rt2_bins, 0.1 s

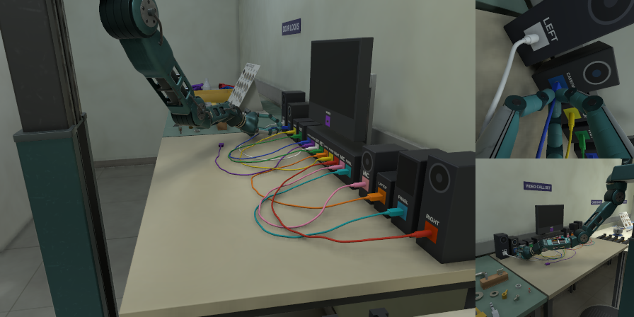R 604 406 895, 97 -12 -19, 2 -81 58, 1, tips 0 -9 153, 8 5 153, -6 4 151. Base. Camera 84 -891 1210, 25 92 -30, 96 -27 -3

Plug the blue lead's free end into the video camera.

0 129 128 128 128 128 128 255 128 128 128 128 128 128 128 128 128 128 128 128
